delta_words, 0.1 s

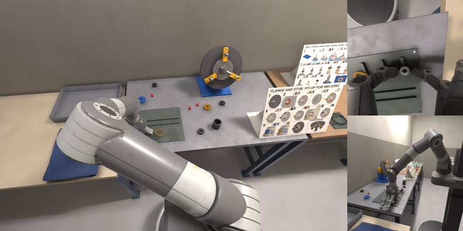R -199 817 450, 0 100 0, -100 0 9, 29, tips 0 -27 158, 30 124 157, 0 25 160, -30 125 157. Base. Head 0 54. Camera 1694, 0 81 59, 100 0 0

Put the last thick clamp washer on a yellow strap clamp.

R right 0 close 7t500505500i500499500m500495500r500500500 B500500500
